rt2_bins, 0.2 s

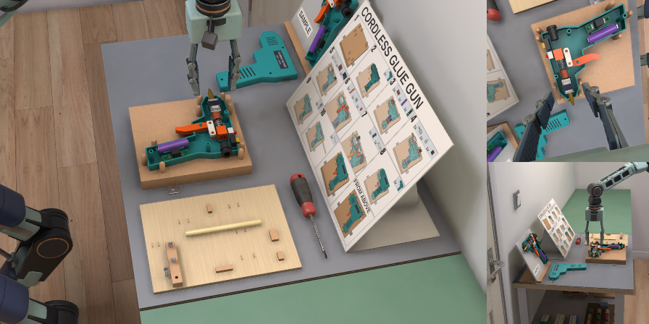R 554 40 935, 0 0 -100, -100 1 0, 60. Base. Camera 338 -1027 1880, 17 66 -73, 97 -23 3

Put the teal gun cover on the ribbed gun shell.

0 137 140 128 133 127 96 149 128 128 128
